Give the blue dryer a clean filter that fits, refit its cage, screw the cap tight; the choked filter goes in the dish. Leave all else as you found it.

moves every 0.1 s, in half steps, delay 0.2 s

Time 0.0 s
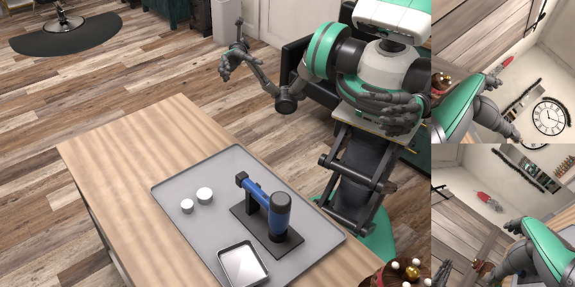C541 R511647508549490413413490452096t515488623i521606624m504606625r487607622l472604602e558725568 L577622414401483498493525597096t515512623i521394624m504394625r487393622l472396602e660713431

hold
B502500494
B508501480
B516502462
B523502447
B526501439
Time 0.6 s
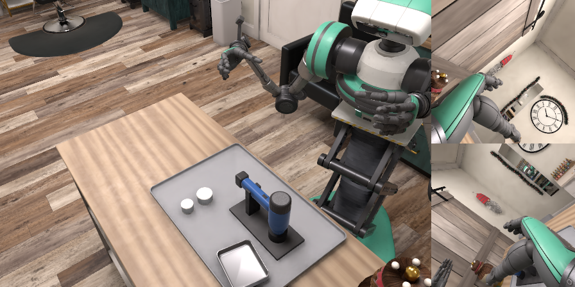C541 R510646511546490412411489455096t515488623i521606624m504606625r487607622l472604602e558725568 L573621415401483501497525597096t515512623i521394624m504394625r487393622l472396602e657713429

B526501441
B521502450
B514501466
hold
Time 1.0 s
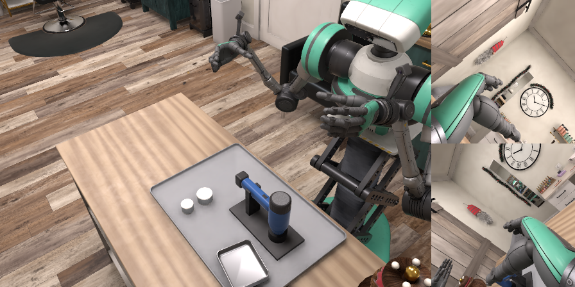C541 R502647522531490405405490470096t515488623i521606624m504606625r487607622l472604602e560725572 L548622417403483517513525596096t515512623i521394624m504394625r487393622l472396602e636713419

hold
hold
hold
hold
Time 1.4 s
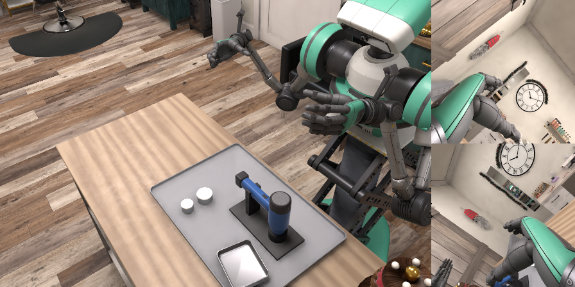C541 R502647526527490404404490474096t515488623i521606624m504606625r487607622l472604602e561725573 L543622420404483521517525595096t515512623i521394624m504394625r487393622l472396602e627713416

hold
R500500500
hold
hold
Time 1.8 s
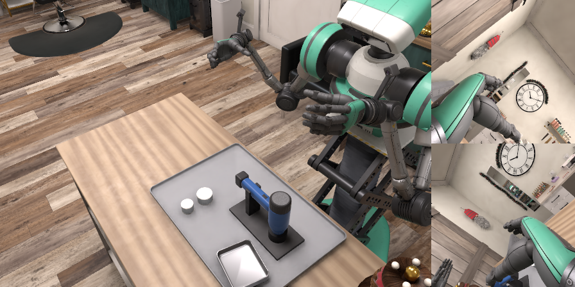C541 R501647526527490404404490474096t515488623i521606624m504606625r487607622l472604602e561725573 L543622419404483521517525595096t515512623i521394624m504394625r487393622l472396602e627713416

hold
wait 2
Li501500500r500511501l500502501
Li502500500m501500500r500542494l502524507
Lm502500500r502564467l506554496
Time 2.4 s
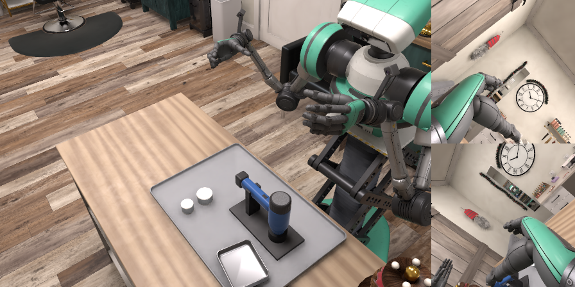C541 R502647526527490404404490474096t515488623i521606624m504606625r487607622l472604602e561725573 L543622420404483521517525595096t515512623i521394624m504394625r487393622l472396602e627713416

Li502500500r503551448l507561468
Lr502524456l504538454
Lr501504479l502512463
Ll500500483
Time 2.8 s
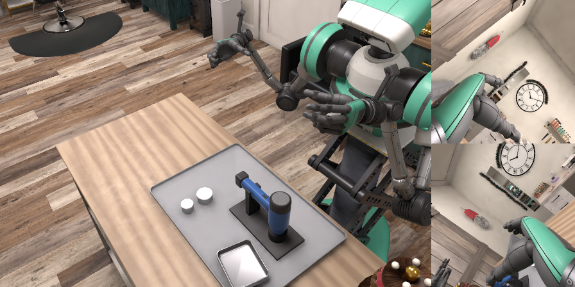C541 R502647526527490404404490474096t515488623i521606624m504606625r487607622l472604602e561725573 L543622420404483521517525595096t515512623i524395624m506394625r490460581l478458587e627713416

Lr500499495l501500494
Rm500498500
Ri498500500m500481499r500489501l500498501 Lr500500498
Ri496500500m500456485r500458494l502476507 Lr500500499
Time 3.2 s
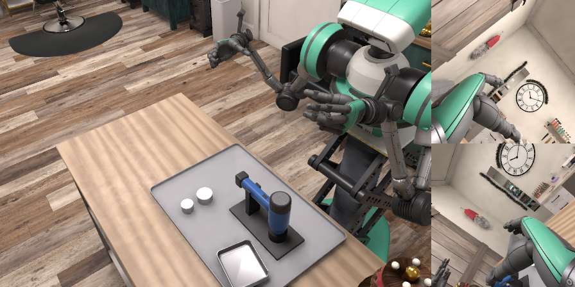C541 R502647526527490404404490474096t515488623i521606624m504606625r487607622l472604602e561725573 L543622420404483521517525595096t515512623i524395624m506394625r490460568l479461560e627713416

Ri495500500m502445462r502437467l506446496
Rm502458456r503449447l507439468
Ri498500500m502482468r502476456l504462454
Rr501496479l502488463
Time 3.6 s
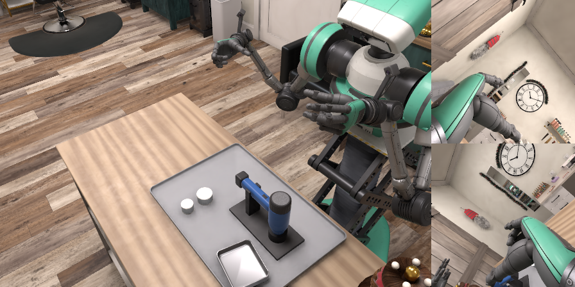C541 R502647526527490404404490474076t515488623i517605624m505553600r488551603l476563606e561725573 L543622420404483521517525595096t515512623i524395624m506394625r490460567l479461559e627713416

Rm500499494l500500483
Ri500499500m500500496r500501495l501500494 Li500502500
R500502492503500500500t500506501i500494501 L497498503499500499500t500494501i500509501m500506500
R501508479506498503500t500511501i500489501 L492496509496502493500t500489501i500514501m500512500
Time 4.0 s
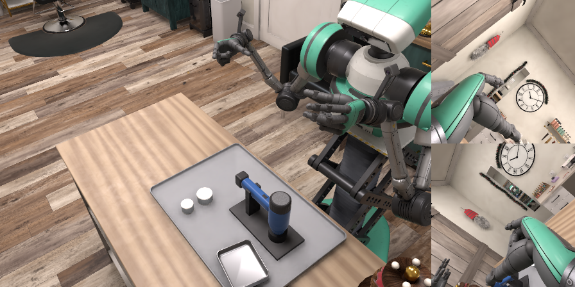C541 R502647526527490404404490474072t515488623i516605624m506544577r490539570l478538561e561725573 L543622420404483521517525595096t515512623i524395624m506394625r490460566l479461559e627713416

R500520456514494505500t500512501i500485501 L481496517491506486500t500489501i500508501m500512500
R498532429523492508500t500513500i500486500 L470494526485508478500t500494500i500505500m500510500
R498538410529490511500t500512500i500494500 L463498531481510474500t500494500i500503500
R499540402531490511500t500506500i500495500 L460506531478512471500t500494501m500502500r500500499
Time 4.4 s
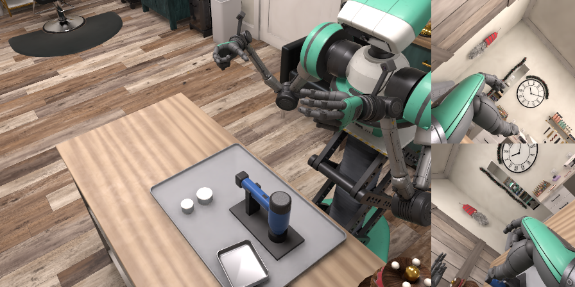C541 R502650520529497404405489471053t515499624i516591625m506544575r490540566l479539559e561724574 L541622422403491524521528594080t515501624i524407626m506406625r490460566l479461559e626711414

R499542400533490512500 L460518528479512469500t500485500i499507500m500506499r500500497l500499498
R500542398533490512500t500507500i500491500m500500498r500500499l500501499 L462526522479512469500t500499500i500501500m500501500r500500499l500499500e495460470
R500542398533490512500t499503500i499499500m500500499r500499500l500501500 L466534515479512469500i500499500r500500501l500500501
R499544400533490512500t500506500i500495500r500500499e439466497 L471542511479512469500
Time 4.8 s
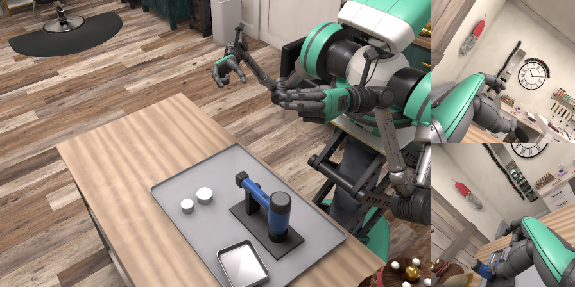C541 R502659500536521409408489461042t515507624i516584625m506544575r490540566l479539559e555720578 L532625429406515532535536587064t515491625i523413626m506412625r490460565l479461558e621701407

R499546400533490512500t500499500i500503500m500500501r500500501l500500501e436464486 L475546506479512469500r500500501
R499546400530492512500i500502500e434462476 L476548502478512471500
R499548400531492513500e434462465 L480548498478512471500
R499550402533490512500e438466449 L483550495479512469500
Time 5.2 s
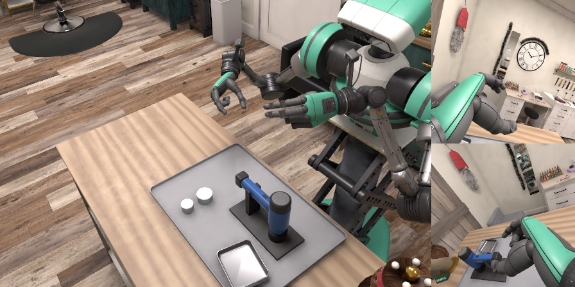C541 R502669479541544420413492452035t515512624i515581625m506544574r490540566l479539559e542713577 L527635431415539535550539577071t515496624i524410626m506410625r490460566l479461560e621695403

R500552407531490511500 L487548493479512469500
R499558414530492512500 L488550492479512469500
R500552434526494511500 L490552490479512469500
R500538456517496508500 L491550486479512469500
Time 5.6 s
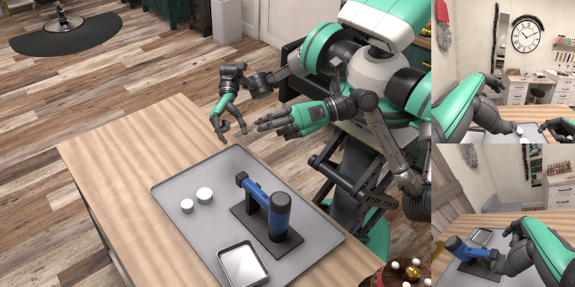C541 R502681460542563435417497444038t515511624i515583625m506544574r490540567l479539560e530706568 L524646430429562535565537566071t515496624i524410626m506410625r490460566l479461560e623691399

R499522477509498503500r500500499 L495550485478512471500
L498550484478512471500
R500500500501500501500 L501548482479512469500
L502548477479512469500
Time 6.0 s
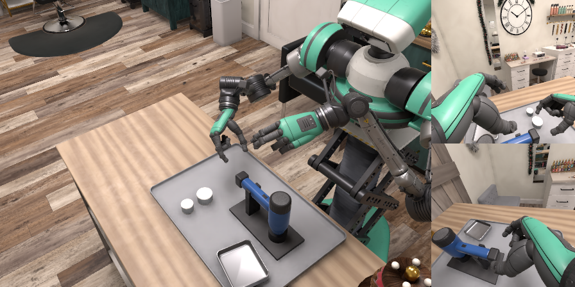C541 R501689452541572444419500441038t515511624i515583625m506544574r490540566l479539560e526704560 L523658427447580529578531555071t515496624i524410626m506410625r490460566l479461560e623687397

L505546474478512471500
L508546474478510471500
L511540471481510471500
L515538470479512469500
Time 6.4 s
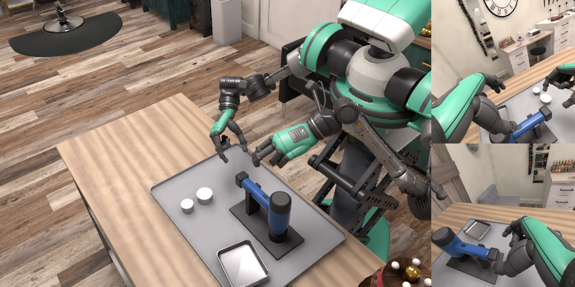C541 R501689452541572444419500441038t515510624i515583625m506544574r490540566l479539560e526704560 L525668422468593520588521543071t515496624i524410626m506410625r490460566l479461560e623683396

L518534467479512469500
L520530467479512472500
L519522471482508478500
L514516480488506483500
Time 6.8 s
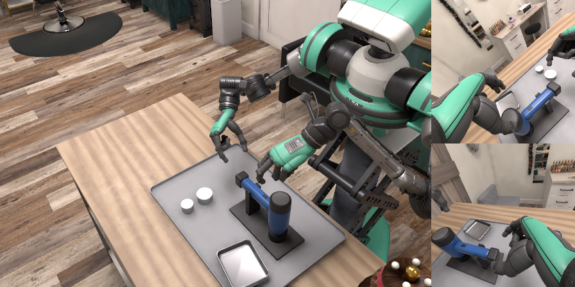C541 R501689452541572444419500441038t515510624i515583625m506544574r490540566l479539560e526704560 L529677415490599507594507534071t515496624i524410626m506410625r490460566l479461560e622679395

L507508490494520492500
L503504497497548497500
L501500499499576499500
L501498499499598499500
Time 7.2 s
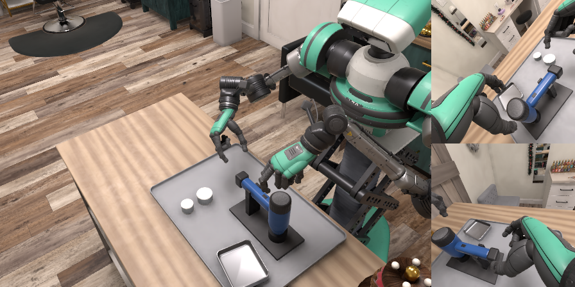C541 R501689452541572444419500441038t515510624i515583625m506544574r490540566l479539560e526704560 L531680411500600500598500521071t515496624i524410626m506410625r490460566l479461560e623677394

L500498500500612500500
L497498500500618503500
L497500500499618501500
L499500501499618501500
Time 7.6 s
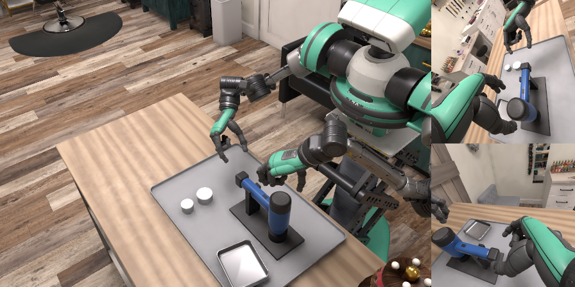C541 R502689452541572444419500442038t515510624i515583625m506544574r490540566l479539560e526704560 L532680411501600500588499453071t515496624i524410626m506410625r490460566l479461560e622677395

L500500503500618500500e430430527
L500502503500618500500e436404530
L500498500499598501500e444404533
L499498501500570500500e460420534
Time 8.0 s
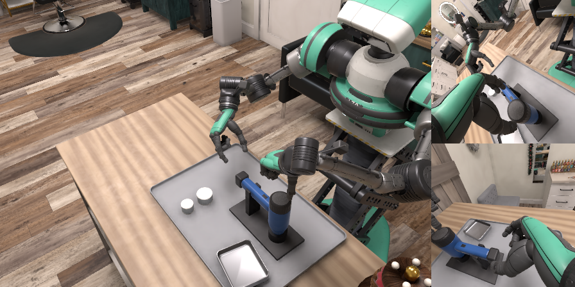C541 R501689452541572444419500442038t515510624i515583625m506544574r490540566l479539560e526704560 L531680411500600500523500403071t515496624i524410626m506410625r490460566l479461560e608669400

L500500500500552500500e471424530
L501500499500536500500e482434524
L500498497499518501500
L501502499
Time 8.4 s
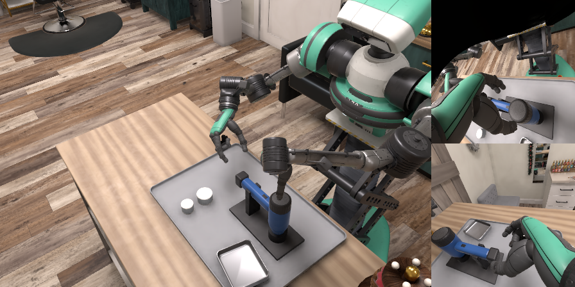C541 R501689452541572444419500442038t515510624i515583625m506544574r490540566l479539560e526704560 L531680411500600500474500403071t515496624i524410626m506410625r490460566l479461560e599651406

hold
hold
R503506497t500502500i500498500 L501512499t500499500
R504516490t500507500i500493500m500500499r500500499l500500499 L500524497t500494500i500502500m500503500r500500499l500500499
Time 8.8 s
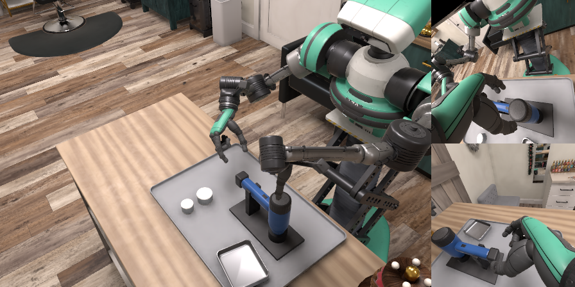C541 R501689452541572444419500441038t515510624i515583625m506544574r490540566l479539560e526704560 L531680411500600500470500405071t515496624i524410626m506410625r490460566l479461560e598646408

R507530481t500502500i500498500m500499500r500500501l501500500 L500542494t500498500i500501500m500502500r500500499l501500500
R509540476t500509499i500492499m500500499r500500499l500500499 L500554492t500495500i500502500m500503500l500500499
R512544476t500502500i500499500m500500501r500500501l500500501e518522490 L501558493t501486499i500508500m500508499r500499498l500499498
R512542478t500508499i500491499m500500499r500500499l500500499 L501550496t500499500i500503500m501502500r500500501l500500501
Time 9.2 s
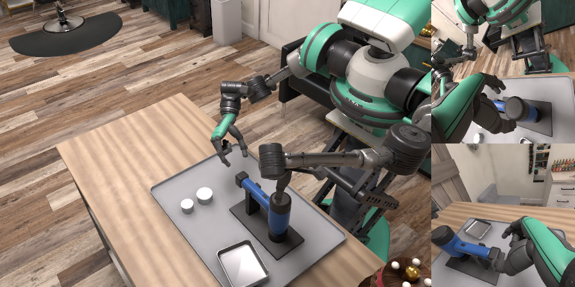C541 R502693449541572444419500441032t515514624i515579625m506543574r490540566l479539559e526705559 L531686410500600500470500405066t515493624i524411626m506412625r490460566l479461559e599649407

R510538484t500498500i500502500m500500501r500500501l500500501 L500536500t500493500i500504500m500504500r500500499l501500500
R508532488i500502500 L501524501t499500500i500499500m500501500r500500501l500500501
R506524494 L500510500t501486498i500507499m500507499r500500499l500500499
R504514496t500502500i500498500 L500504500500498500500t502473495i499513499m500513498r500500497l500500498
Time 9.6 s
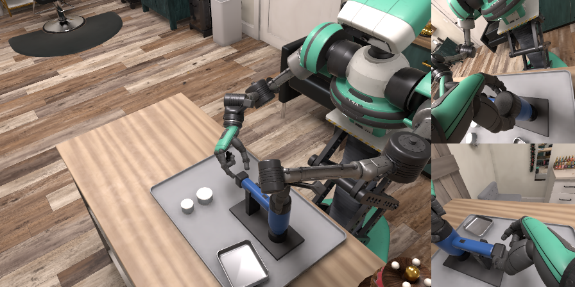C541 R504701445541572444419500441025t515519624i515575625m506543574r490540566l478539559e529708558 L531695409500600500470500405056t515487625i524416626m506416625r490460565l479461559e600654405

R501504499500498500500t500505500i500494500 Lt503464491i499518498m500518496
R501502499i500496500 Lr500500497l501499497
Rt500504500i500496500 Lt503464490i498518498m500519496r500500497
Rt500499500i500496500 Li498518497l501499498
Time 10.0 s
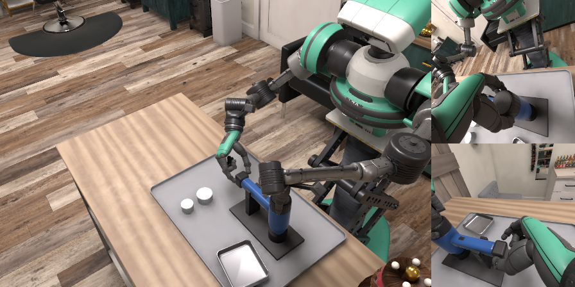C541 R505704444541572444419500441024t515520624i515573625m506544575r490540566l478539560e531710558 L531696409500600500470500404051t515485624i524418625m506418625r490460563l479461557e600654405

Lr500500497l500500498
Rt500499500i500499500 Ll500500498
Rt501513498i501489498m500500498r500500498l501500498 L500500500500494500500r500499497l500500498
R500498500t502527493i503477492m500500497r500500497 L500500500500466500500e533496474
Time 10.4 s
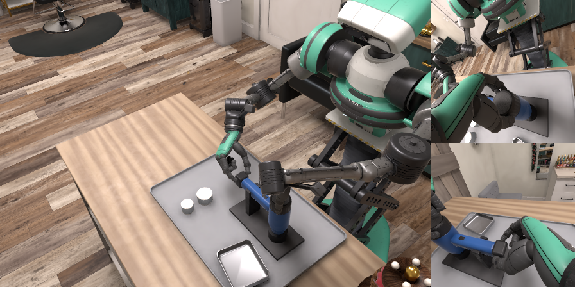C541 R505704444541572444419500441022t515520624i516570625m506544574r490540566l478539560e530710558 L531696409500600500471500404051t515485624i525419625m506418625r490460560l479460554e600654405

Rt503535488i504468487m500500497l501500497 L500500500500434500500t504465491i497517498m500518496l500499498
Rt503532489i504470488m500500497r500500497 L500500500501406501500t506466491i497516498m499518496r499499499
Rm500500497r500500497l501500497 L497498500501390501500t507468492i497515498m499517496e610500442
Ri496470487m500500497r500500497 L497498500501382501500t505469492i497515498m499516496r500499499l500499499
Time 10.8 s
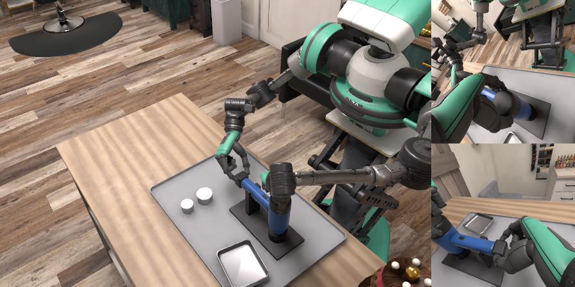C541 R505705444541572444419500441017t517524624i520568625m506544571r490540564l479539557e530710558 L532696409500600499501499400051t513485624i525419625m507418625r490459557l479459552e606654400

Rt500534488i491470487m500500497r500500497l500500498 L497500500501382501500t501469492i497514498m500514497r500499499
Rt500535487i491469486m500500497r500500497l500500498 L497500500501388501500t499469492e584474478
Rt504532489i498470488m500500497l500500498 L497498500501394501500t499468492i498515498r500499499
Rt507528491i501474491m500500497r500501497l500501498 L499498499501398501500t500467491i498516498m500516496
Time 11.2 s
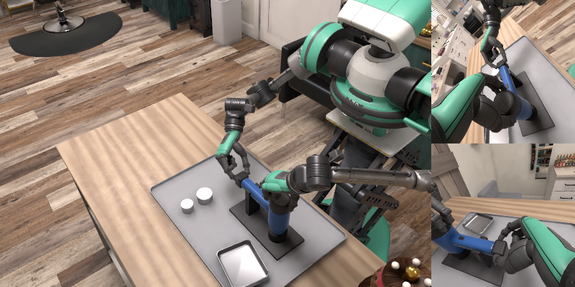C541 R505704444541572444419501441017t514523624i519568625m506544568r490540560l479539555e531709558 L531696409501600499574499432051t518485625i524418625m506419625r490458556l478458551e628653390

Rt507525493i501477493m500500497l500501498 L499500499501400501500
R496502502500500500500t507521495i503483495m500501498 L499500499501400501500
Rt506516496i501486496r499501499l500501499 L499500499501400501500
Rt505513497i500489497m500501499 L497500497501398501500
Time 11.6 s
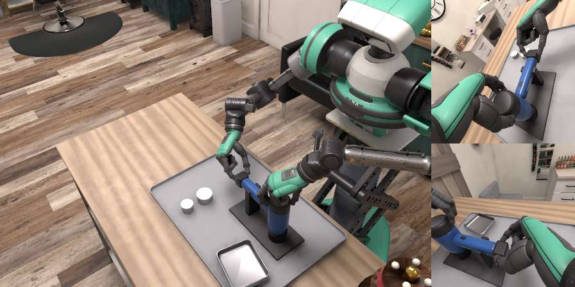C541 R505704444541572444420500440018t514523624i516568625m506544564r490540557l479540552e530710557 L531696409501600500600499498051t517484624i524418625m506418625r490457555l478458551e637646389

Rt505512498i500491498r500502499l500501499 L498500496500392500500
Ri501490498 L498500496500384500500e426474526
Rt504516497i501488497 L500502494499382501500
Rt503517496i502487496 L500502494500382500500t499467491i498517498e406484543
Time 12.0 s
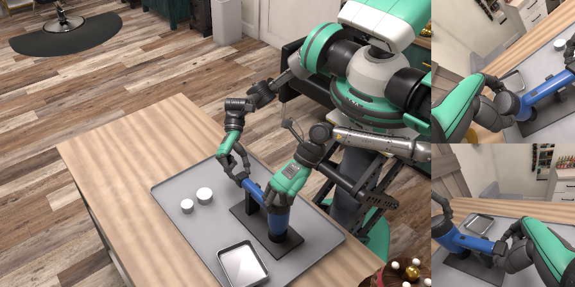C541 R505704444541572444420500440019t516522624i515568625m506545563r490542556l478542551e530710558 L531696409501600501575499566051t517484624i524418625m506418625r490457555l478458551e631641391

Rt502516496r499501500 L503502494500382500500
Rt502515496i502488497 L503502494501382499500e411492556
Rt501517496i501486497 L503504497500382497500e418474569
Rt502520495i502483495 L504504498500384497500t500474495i499511499m500511498e426462578
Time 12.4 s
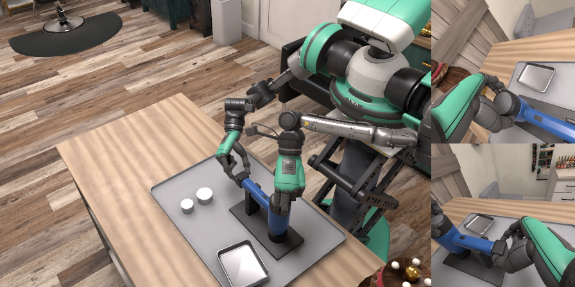C541 R505704444541572444420500440019t517523624i516568625m506545563r490543556l478542551e530710557 L531696409499600500502500600051t516486624i524420626m506420625r490457555l478458551e613638399

R499500501t502521494i502482494 L504502498501394499500t501491499i500503500m500504500e437482567
Rt503520495i502483495 L503502497501410499500t501500500i500499500m500499500
Rt502519495 L503504497501446499500t501500500i500498500m500498500
Rt502520495 Lt501500500i500497500m500497500
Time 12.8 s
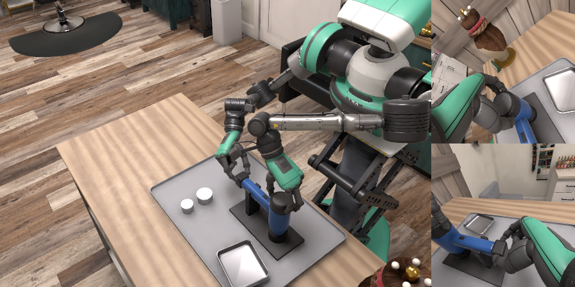C541 R505704444541572444420500440019t516523624i516568625m506545563r490543556l478542551e531709558 L531695408500600500431500573053t515488624i524420626m506420625r490457555l478458551e598633413

L503502500501496501500t501499500i500496500m500497500
Lt502503500i500494500m500494500r500501502l500501501
Lt501506500i500492500m500492500
Lt501506500i500495500m500495500r500501505l501502505
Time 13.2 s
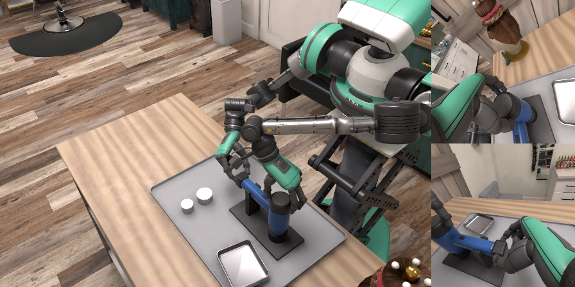C541 R505704444541572444420500440019t516523624i516568625m506545563r490543556l478542551e530710558 L532695408500600499420500560060t515492624i524417626m506417625r490457556l478458551e594635416

Lt500503500i500498500r500501504l501501504
Lt499500500r500501507l501501506
L500500500500518500500t499498500
L499500499500552500500r500501504l500501504
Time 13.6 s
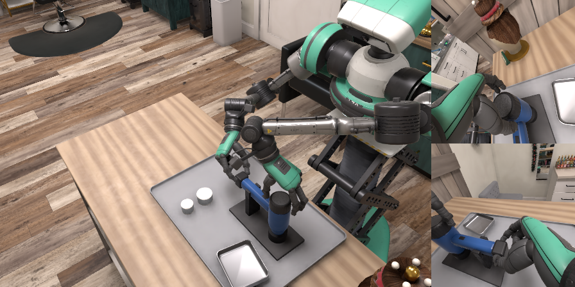C541 R505704444541572444420500440019t516523624i516568625m506545563r490543556l478542551e530710558 L532696408500600500420500560072t516497624i524411626m506411625r490459561l479460555e594636416

Rt503519495i502484495 L499498499500584500500l500500502e545468471
L500496500500604500500l500500501
L499498501499612501500e574468454
L499498501499616501500
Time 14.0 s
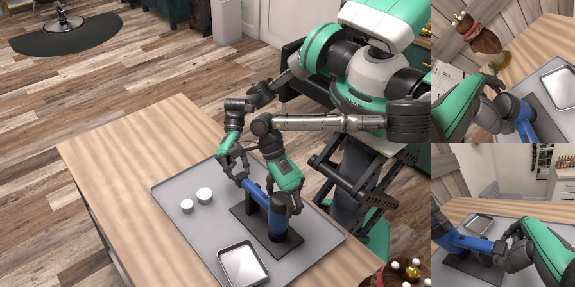C541 R505704444541572444420500440019t516523624i516568625m506545563r490543556l478542551e530710558 L531696408500600500452500588070t515496624i524411626m506411625r490460565l479461559e599632413

Rt502520495i502482495 L499498501500616500500e588490448
L500498503500616500500
L500498503500616500500e598514449
L501500501500616500500
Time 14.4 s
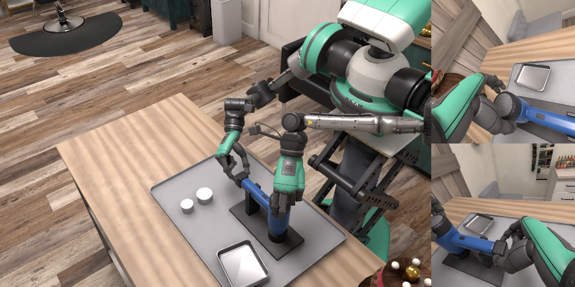C541 R505704444541572444420500440019t515523624i515568625m506545563r490543556l478542551e530710558 L531696408501600500532500595070t515496624i524411626m506411625r490460565l479461560e615628403

L500498500500612503500e581532464
L499500499500606503500
L499498499501598501500
Rt503519495i502483495 L500498497501592501500
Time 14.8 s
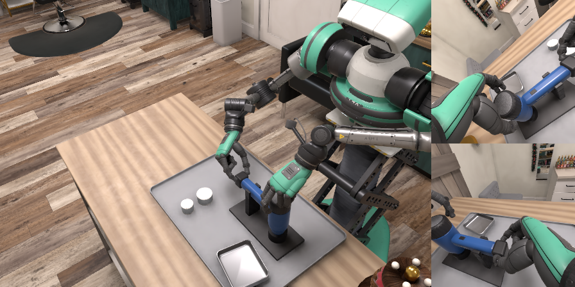C541 R505704444541572444420500440019t515523624i515568625m506545563r490543556l478542551e531709558 L531696409500600499591500542070t515496624i524411626m506411625r490460566l479461560e632632394

L500500497501590501500
L501500499501592499500
L500500500501596499500
L500500500500602500500
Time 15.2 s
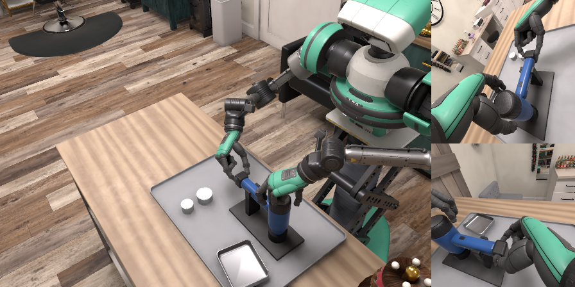C541 R505704444541572444420500440019t515523624i515568625m506545563r490543556l478542551e531709558 L531696409500600499597500477070t515496624i524411626m506411625r490460566l479461560e638641390

L500502500500610500500
L500500500500616500500e405524528
L500502500500618500500
L500500500500614500500e388502557
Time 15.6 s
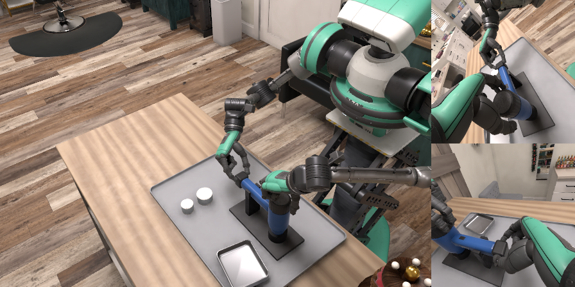C541 R505704444541572444420500440019t515523624i515568625m506545563r490543556l478542551e531709558 L531696409500600500556499417070t515496624i524411626m506411625r490460566l479461560e627650391

L501500501500604500500
L501498501499584499500t500496500i499502499m500504500
L501502501497548497500t500490500i499508499m500510500
L500500500496518499500t500489500i500511500m500511500
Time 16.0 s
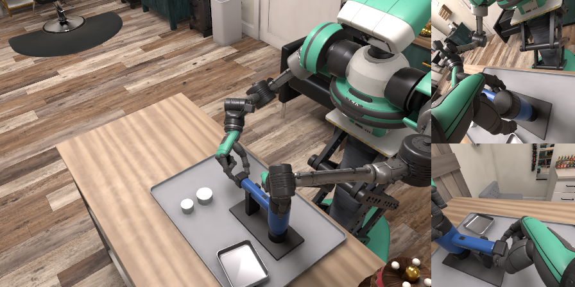C541 R505704444541572444420500440019t515523624i515568625m506545563r490543556l478542551e530709558 L531696409499600501482501402070t515496624i524411626m506411625r490460566l479461560e606652401

Lt500493500i500503500m500503500
L501498499499490499500t501483498i500507500m500507499r500499498l500500498
Rt502519495 L500498500500460500500t502469494i499512499m500514497r500500497
L499498499500428500500t503466492i499516498m500517496l501500497e571500449
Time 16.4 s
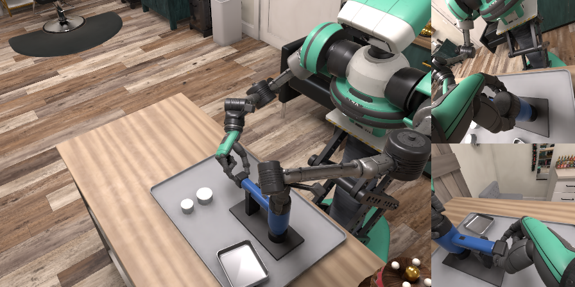C541 R505704444541572444420500440019t515523624i515568625m506545563r490543556l478542551e531710558 L532696409500600500469500405055t515488624i524418625m506418625r490460565l479461559e600652405

L499498499500402500500t503465491i498518497m500520495r500500497
L499498501500388500500t502468492i498517497m500519495r500500497l501499498e612486443
L497498500500382500500t502472494i498515498m500517496l501500498
L497498500501384501500t502475495i498513499m500514497r500500497l500500498
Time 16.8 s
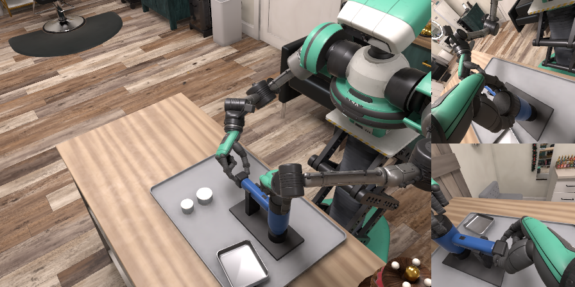C541 R505704444541572444420500440019t515523624i515568625m506545563r490543556l478542551e530710558 L531696409501600500522500403051t515485624i524420625m506418625r491460562l479461556e612652397

L497498500500390503500t501479496i498510499m500512498l500500498e584468481
L497498500500396503500t501483497i498508499m500510498r499499497l500500498e565450493
Re500504497 L497498500501402501500t500485498i499508499m500509498l500499498
L499498501501406501500t500486498m500510498l500499498e521448509
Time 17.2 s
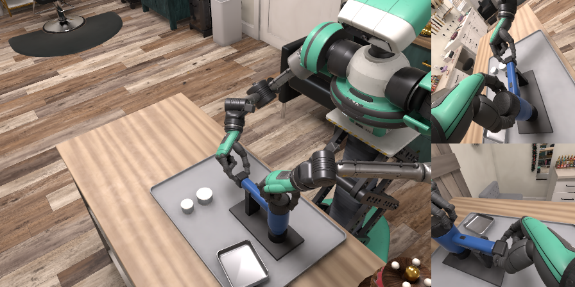C541 R505704444541572444420500440019t516523624i515568625m506545563r490543556l478542551e531709558 L531696409501600499586499448052t515486625i524420625m506418625r491460559l479460554e632647390

Rt500519495 L497500500501408501500t501482497i499509499m500511498r500499499
L499498499501408501500t501480497i498510499m500512498l500499499
L499500499501406501500t501478497r500498499e471484511
L497500497500398500500t501478496
